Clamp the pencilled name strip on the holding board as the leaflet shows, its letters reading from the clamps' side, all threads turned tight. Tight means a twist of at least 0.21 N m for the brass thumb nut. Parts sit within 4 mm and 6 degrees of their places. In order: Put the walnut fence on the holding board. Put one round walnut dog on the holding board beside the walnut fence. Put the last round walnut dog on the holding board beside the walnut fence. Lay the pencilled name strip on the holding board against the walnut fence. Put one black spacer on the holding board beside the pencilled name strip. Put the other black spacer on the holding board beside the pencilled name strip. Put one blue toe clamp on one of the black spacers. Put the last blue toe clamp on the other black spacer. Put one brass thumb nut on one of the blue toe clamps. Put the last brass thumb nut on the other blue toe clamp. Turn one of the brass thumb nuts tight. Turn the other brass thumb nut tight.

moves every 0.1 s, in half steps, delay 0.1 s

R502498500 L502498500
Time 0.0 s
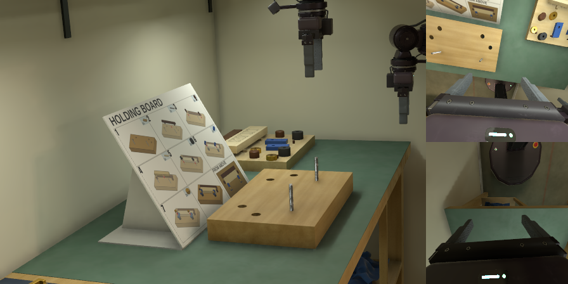C513 R622603721500600500471500404110e708553693 L554560661500600500530500596110e574470593

B502503502
B506512506
B512524510
B518535515
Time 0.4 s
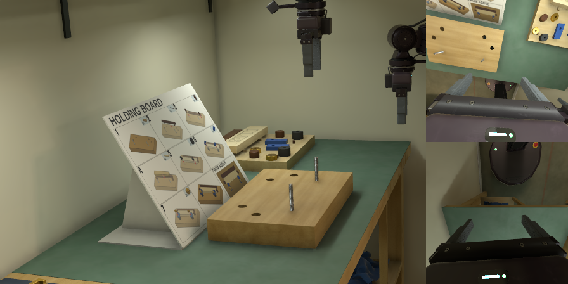C513 R619603719500600499472499404110e705553691 L552559658500600499528501596110e573470591

L493504484 B522543520
B525550524
B527554525
R506500500 B528555525
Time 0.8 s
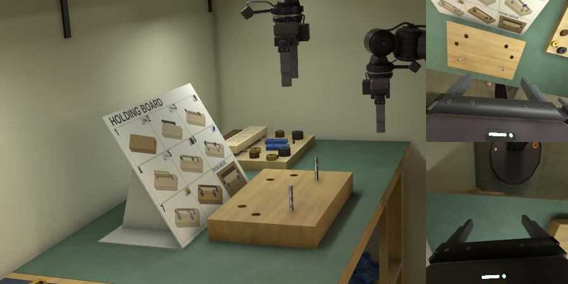C513 R598603697500600500478500402110e689554678 L535560632500600500522500598110e563471569

B526553524
B524548522
B521541519
B517533516
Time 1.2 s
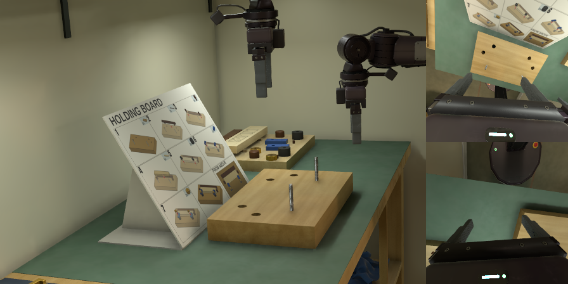C513 R578603672500600500485500401110e669553659 L519560602500600500515500599110e551470542

B511523511
B505511505
hold
hold
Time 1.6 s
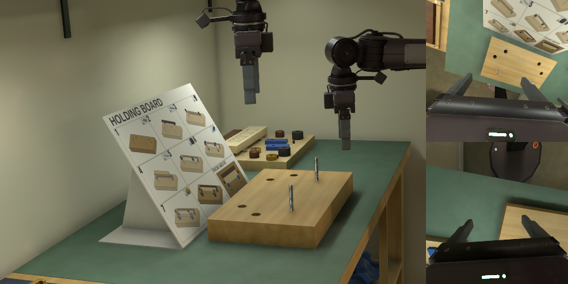C513 R571603662500600500488501401110e661553650 L514560591500600501512499599110e546470529

hold
hold
hold
hold
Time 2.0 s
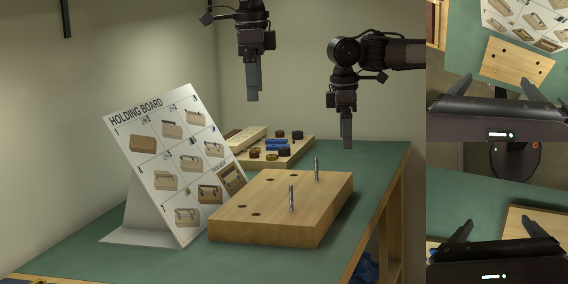C513 R572603664500600500487500401110e661553651 L515560593500600500513500599110e547471529

hold
hold
hold
hold
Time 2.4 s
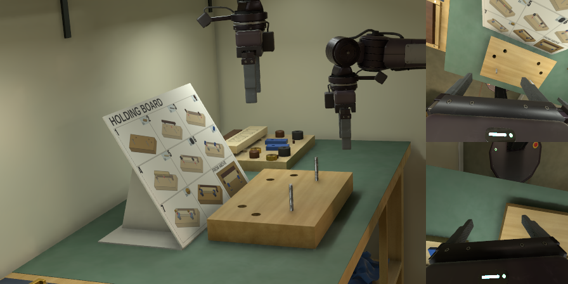C513 R571603663500600500488500401110e660553650 L515560592500600500513500599110e546471529

R500498500
R494498498500498502500
R484496497502496506500
R474492498503492510500
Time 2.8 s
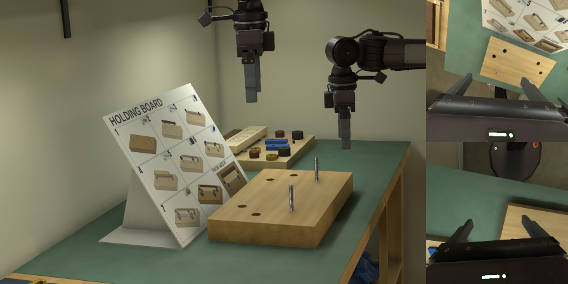C513 R570603663499600500488500401110e660553650 L515560592500600500513500599110e546471529

R466488500503490514500
R456486499505488516500
R448482496505484518500
R437478492506482522500
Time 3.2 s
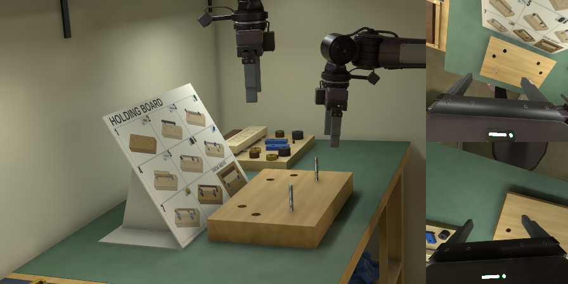C513 R561601662489599503497503400110e658555655 L515560592500600500513500599110e546471529

R431474489508480526500
R427470487508476528500
R425466485508472530500
R423460481510470529500
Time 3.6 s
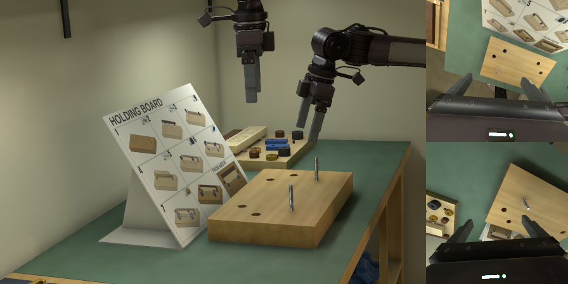C513 R545595660469595505513509401110e651557665 L515560592500600500513500599110e546471529

R424458477512468531500
R424456475512466533500e458494565
R428456473512464531500e456490561
R434456471512462531500e450482566
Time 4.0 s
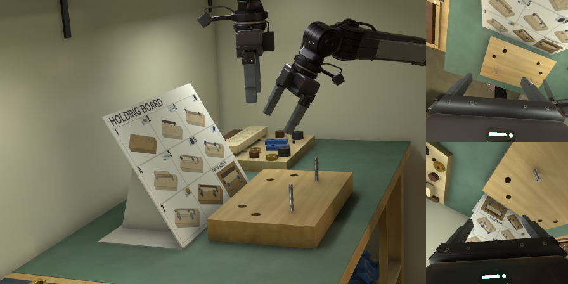C513 R528586655447585502533523409110e643556679 L515560592500600500513500599110e546471529

R442458472514460531500e451474574
R448462474516458529500e451468576
R456468479518458527500e451458576
R465474488518458523500e453448575
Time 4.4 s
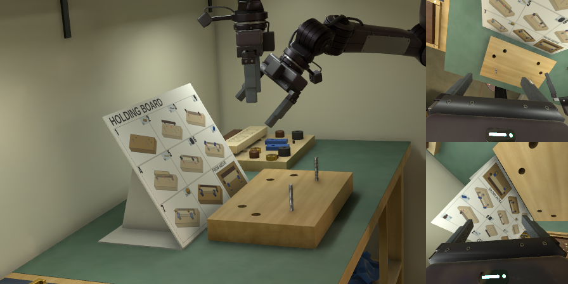C513 R515577649430571493552543426110e632551695 L515560592500600500513500599110e546471529

R472480498519458521500e457440575
R481486511521460517500e463432573
R491484509523458514500e466430564
R501468480531452516500e461438547
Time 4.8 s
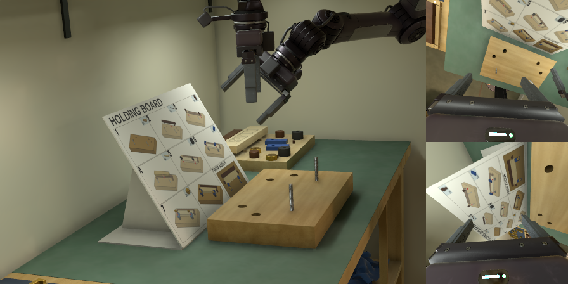C513 R509574650425563481564561452110e623537712 L515560592500600500513500599110e546470529

R511456457537450515500e454446533
R521458454541450515500e456446527
R526466464543450513500e462444525
R531474478545452513500e467442522
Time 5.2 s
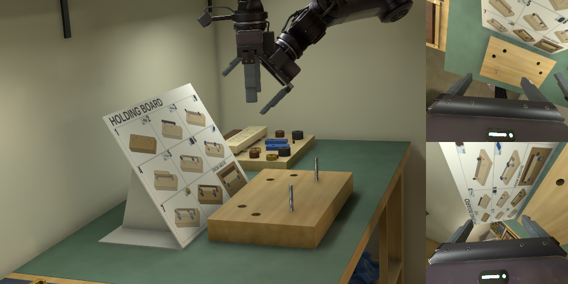C513 R512566642427562470565576498110e615524721 L515560592500600500513500599110e547471529

R534480492545456513500e475442522
R536486502543458511500e483442521
R539490511543460507500e489440521
R540494521543462507500e495442514
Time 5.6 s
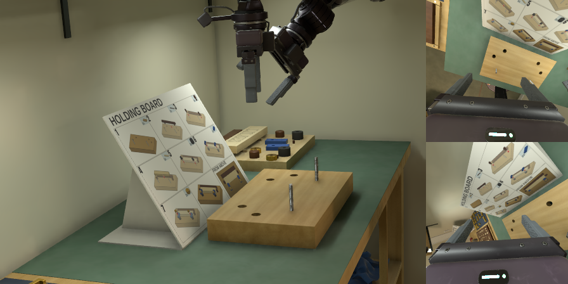C513 R519562641432566468551574544110e610510727 L515560592500600500513500599110e547471529

R538496529543466507500e503446516
R540496533540468505500e507448512
R540496531534472502500e509450511
R535498508509488489500e494462506
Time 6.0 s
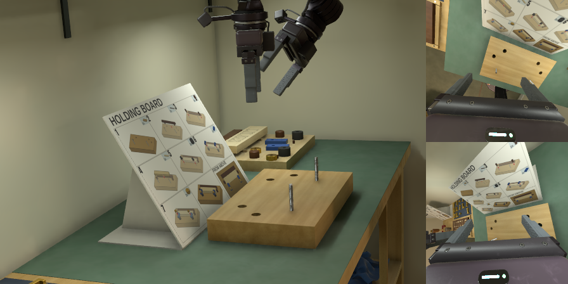C513 R527561648436572473532556576110e612498731 L515560592500600500513500599110e547470529

R531500482482508473500e474470496
R530500474474520466500e465472492
R529500480475526464500e467474492
R531500488479528463500e469470488
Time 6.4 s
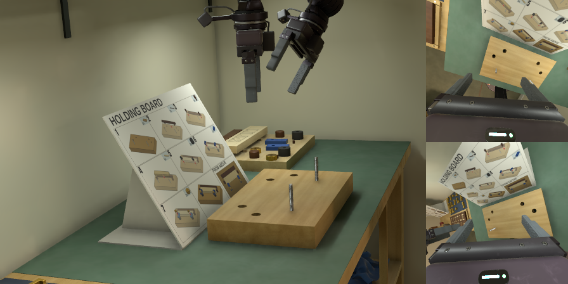C513 R534561646449580468548557567110e609490731 L515560592500600500513500599110e546470529

R534498498485528463500e471468490
R535496508490530465500e475468492
R533496514494534466500e477462490
R531496518498536466500e475462488
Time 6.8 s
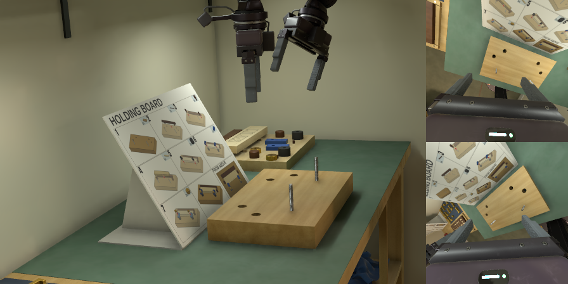C513 R541561647465589469575546547110e604483729 L515560592500600500513500599110e547470529

R530494522500536468500e479464487
R528492526502538472500e483466487
R526490530504538474500e487466489
R526488532506536476500e489468491
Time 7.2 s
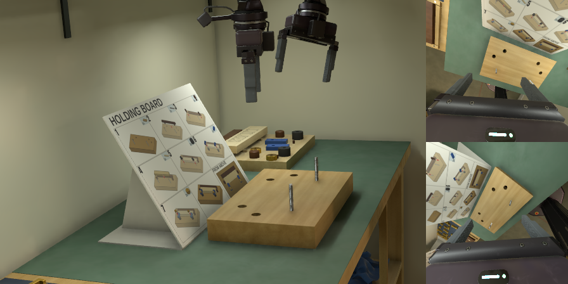C513 R546560652479595478594526523110e601475728 L515560592500600500513500599110e547471529

R524486532509536479500e489468489
R522486531509536481500e491470491
R522486529509534483500e493470490
R520486529509532485500e493472488
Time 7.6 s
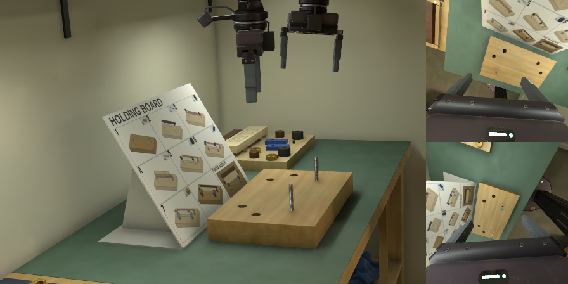C513 R551557660489599487599511496110e601468726 L515560592500600500513500599110e547471529

R518486527509530487500e495476492
R516486523507528489500e495478490
R515486519507524491500e495480490
R511488517508520493500e496484494
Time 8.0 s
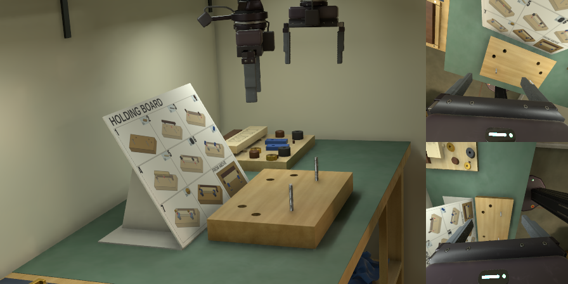C513 R554554666496600495597503474110e601463725 L515560592500600500513500599110e546470529

R511490515506516494500e495486492
R509492509504514496500e496488494
R506492506504510498500
R506494504504506498500
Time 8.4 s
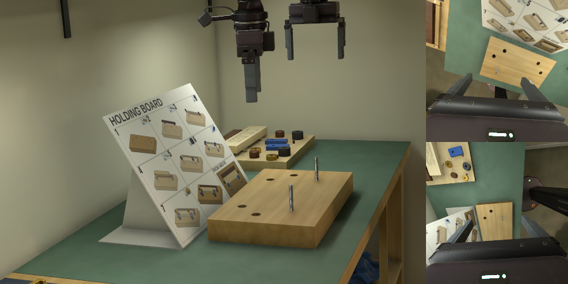C513 R556552669500600499593500463110e601460724 L515560592500600500513500599110e546470529

R504498502
hold
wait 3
R504498496
R506496496
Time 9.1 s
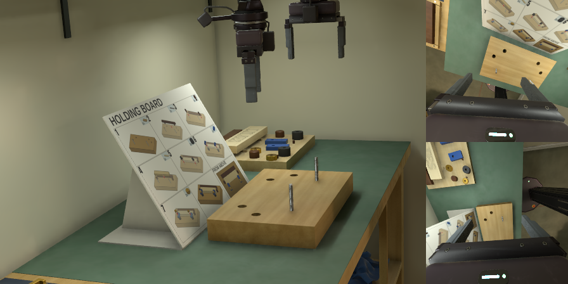C513 R556552670500600500592500461110e601460723 L515560592500600500513500599110e546470529

hold
hold
hold
R502502498 L502504498
R502512498e496510496 L502512498e498516504
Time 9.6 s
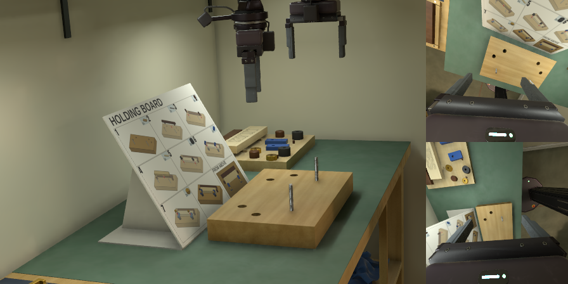C513 R557552669500600500592500461110e601459723 L515560592500600500513500599110e546470529

R502524498e498524498 L502522498e498528504
R502532498e498536498 L502532498e498536504
R502540498e496540498 L502540498e498542504
R502548498e494544498 L504550498e498548504
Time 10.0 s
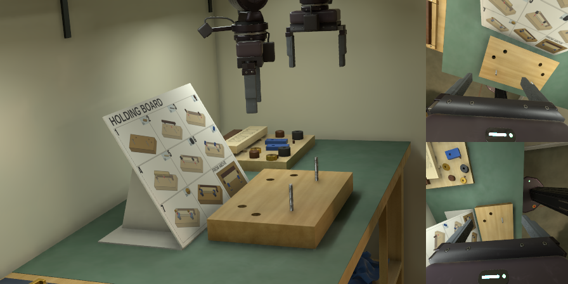C513 R557558669500600500592500461110e601464723 L514566592500600500513500599110e546476529

R502550498e494546498 L504550498e498550504
R504548498e496546498 L504548498e498548504
R504546498e496546498 L502546498e498548504
R502542498e496546498 L502542498e498546504
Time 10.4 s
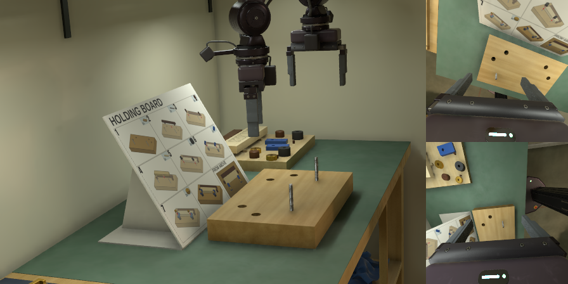C513 R557570669500600500592500461110e601474723 L515578592500600500512500599110e546486529

R502540498e498544498 L502540500e498546504
R502544498e496544498 L502544500e498546504
R502544498e496544498 L502544498e498546504
R502540500e498544498 L502542498e498546504
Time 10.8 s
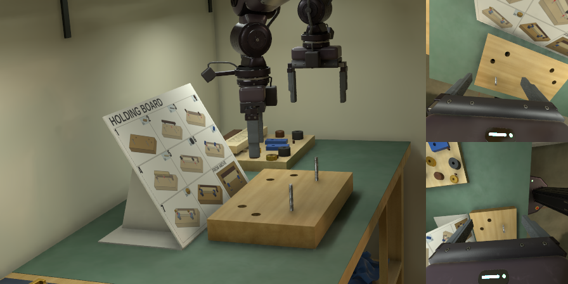C513 R557580669500600500592500461110e601485723 L515588592500600500513500599110e546496529

R502542500e498544500 L502542498e498546504
R504544498e496544498 L504542498e498546504
R504542498e496542498 L504542498e498544504
R502540498e496542498 L502542498e498544504
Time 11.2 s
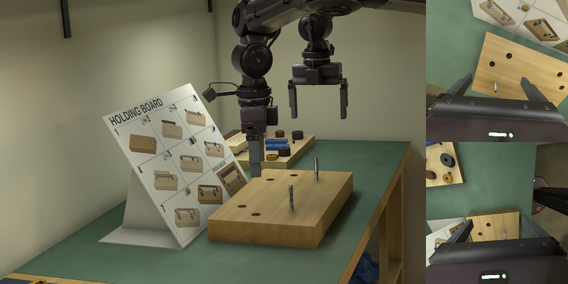C513 R557589669500600500592500461110e601495723 L515597592500600500513500599110e546506529

R502540498e496542498 L502542498e498544504
R502540498e498542498 L502540498e498544504
R502532498e500540498 L502532498e500540504
R502522498e500532498 L502522498e500532502
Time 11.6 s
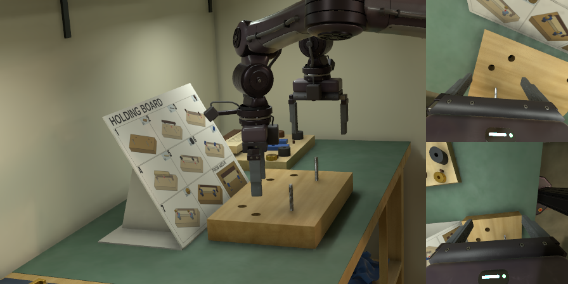C513 R557599669500600500592500461110e601504723 L515607592500600500513500599110e546515529

R502512498 L504510498
hold
hold
L502502498
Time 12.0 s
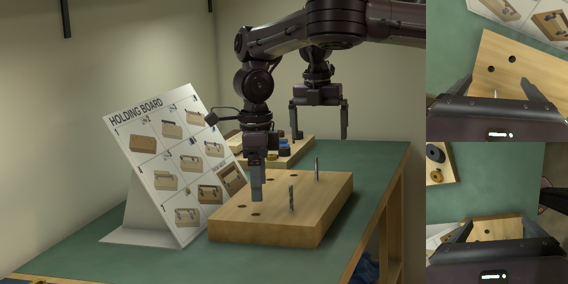C513 R557601669500600500592500461110e601508723 L515608592500600500513500599110e547519529

hold
hold
B500497500
B501487501
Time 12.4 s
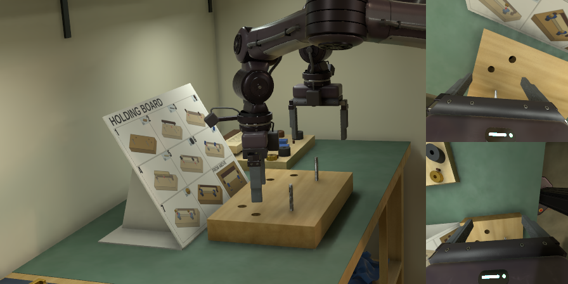C513 R557601669500600500592500461110e601508723 L515609592500600500513500599110e547519529

B502474503
B502462504
B502454504
B502449503
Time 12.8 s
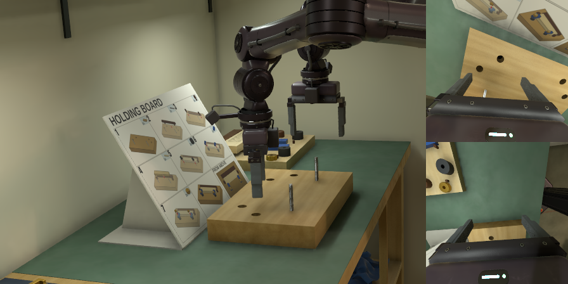C513 R557601680501600501592500462110e601508733 L515609603500600500512500599110e548519538

B503449504
B503454504
B502462504
B501473502
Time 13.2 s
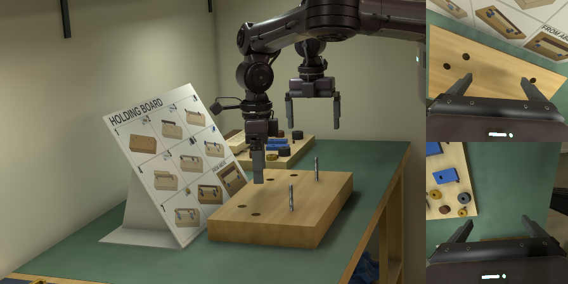C513 R558601703500600500593500463110e601508754 L517609625500600500511500599110e550519559

B501486501
hold
hold
R502498496
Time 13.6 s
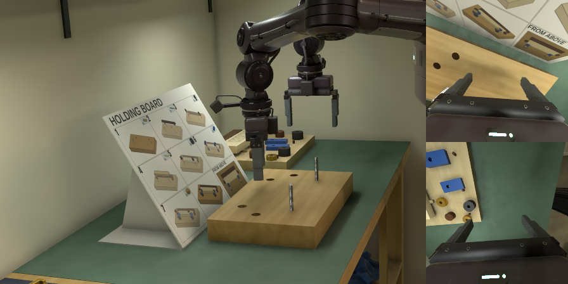C513 R558601707500600500593500463110e600508762 L517609629500600500510500599110e551519566

hold
hold
hold
hold
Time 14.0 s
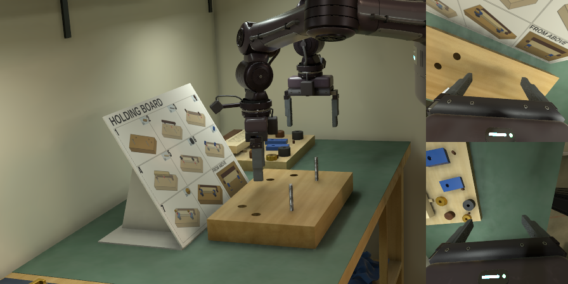C513 R558601707500600500593500463110e601508762 L517609629500600500510500599110e551519566

hold
R500498498500500500460 L502498494500500500460
R487502513500500500460 L498496478500500500460e505488490
R470506532500500502460 L495492454500500500460e512478475
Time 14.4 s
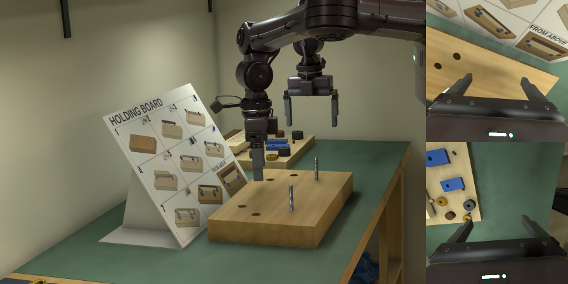C513 R557601707500600500593500463110e601508762 L517609628500600500510500599110e551519566

R449508552500500502460 L491488424e523480450
R433510569500500500460 L487484401500500500460e529488434
R423512577500500500463 L484482387500500500460e535494429
R419514580 L482482383500500500463e538494435
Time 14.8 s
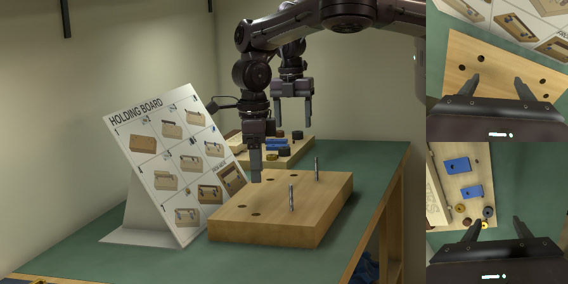C513 R544603720500600499593499463065e601510762 L515606610500600500510500599072e556515555

R419514582 L484484383e540496439
R420512584 L484482385e538498447
R420514584e450522475 L484482385e537500453
R419514582 L486482387e533502462
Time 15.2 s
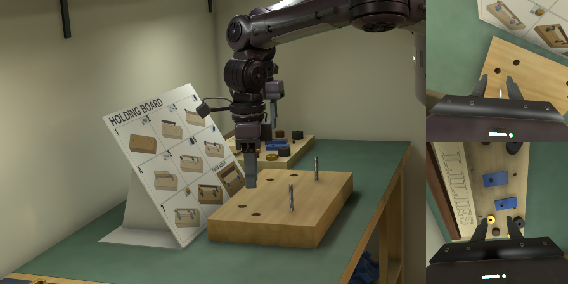C513 R526607739500600499593499463042e595511759 L511602585500600500510500599042e565514541

R419514582 L484482389e530502468
R421512578e430536451 L484482391e524500476
R434510567 L487486405e517500485
R450512554 L491488424e511500491
